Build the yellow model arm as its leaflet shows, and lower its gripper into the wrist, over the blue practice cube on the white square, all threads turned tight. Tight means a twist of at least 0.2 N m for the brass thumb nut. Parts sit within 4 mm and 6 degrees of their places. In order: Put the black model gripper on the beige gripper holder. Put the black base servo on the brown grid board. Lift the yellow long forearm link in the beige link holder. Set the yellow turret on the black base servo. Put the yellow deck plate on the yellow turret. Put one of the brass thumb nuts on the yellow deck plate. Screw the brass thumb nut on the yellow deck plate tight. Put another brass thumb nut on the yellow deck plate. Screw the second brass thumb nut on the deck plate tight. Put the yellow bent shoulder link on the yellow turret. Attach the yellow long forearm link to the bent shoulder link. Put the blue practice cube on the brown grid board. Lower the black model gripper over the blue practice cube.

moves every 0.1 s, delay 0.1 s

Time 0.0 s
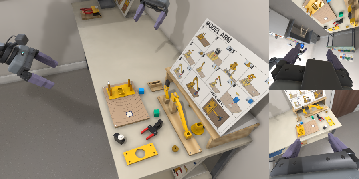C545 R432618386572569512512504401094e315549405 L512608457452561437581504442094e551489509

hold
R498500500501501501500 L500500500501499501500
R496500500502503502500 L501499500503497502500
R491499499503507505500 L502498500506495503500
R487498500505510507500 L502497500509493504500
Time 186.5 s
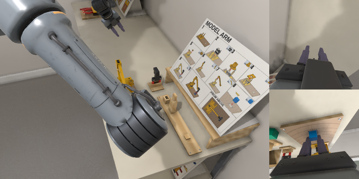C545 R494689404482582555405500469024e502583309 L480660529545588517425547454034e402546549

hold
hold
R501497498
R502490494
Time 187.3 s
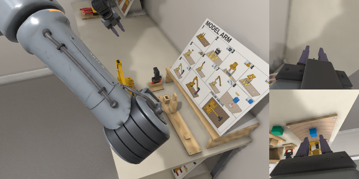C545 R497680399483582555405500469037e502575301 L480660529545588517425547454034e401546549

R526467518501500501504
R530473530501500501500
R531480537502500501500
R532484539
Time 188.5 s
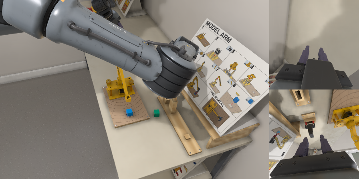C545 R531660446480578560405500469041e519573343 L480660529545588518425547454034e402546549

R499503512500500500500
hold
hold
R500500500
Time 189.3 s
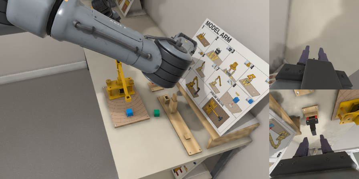C545 R531662451480578560405500469041e518575348 L480660529545588517425547454034e402546549

R496513511501500500500
R496515512
R496514511
R497511509
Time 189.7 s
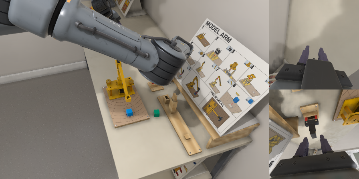C545 R529668456480577560405500469041e516578354 L480660529545588517425547454034e402546549

R498509507
R499506504
hold
hold
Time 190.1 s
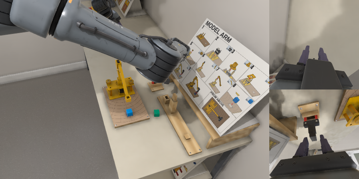C545 R528671459480577560405500469041e515579357 L480660529545588517425547454034e402546549

R500500499500500500460
hold
R500500500
hold
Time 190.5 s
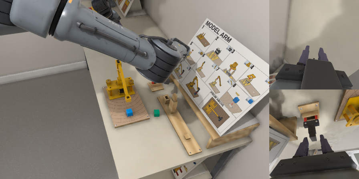C545 R528671458480577560405500469040e515579357 L480660529545588517425547454034e402546549

hold
hold
hold
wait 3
R500493500
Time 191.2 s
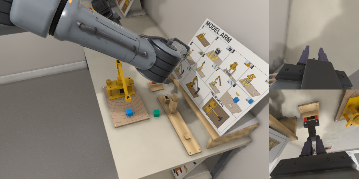C545 R528671458480577560405500469017e515579357 L480660529545588517425547454034e402546549

R500485500
R501479497e509488488
R501477491
R499482475
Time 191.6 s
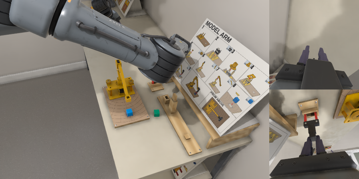C545 R528664458480577561405500469017e518575351 L480660529545588517425547454034e401547549

R494489461501500500500
R487494453
R482495453501499501500
R478496456
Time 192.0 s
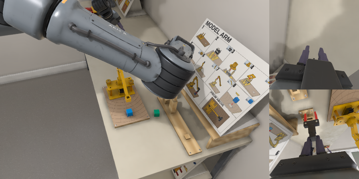C545 R524659440481577561405501469017e517573330 L480660529545588517425547454034e401547549

R476497457501500501500
R474498458501500501500e486492456
R472499458e485491459
R470500461501500500500e482492461
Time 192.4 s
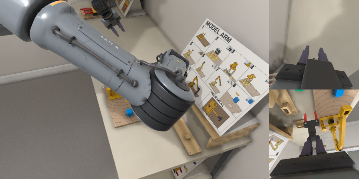C545 R513657421480576562405500469017e511570310 L480660529545588517425547454034e401547549

R467501464502500501500
R465504473
R467506484501499501500
R477506497
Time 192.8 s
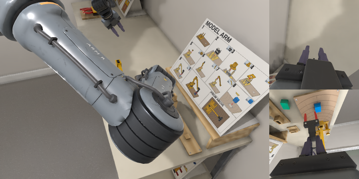C545 R498658407479575563405500469017e503569297 L480661529545588517425547454034e401546549

R489506504
R496503505
L500500500
hold
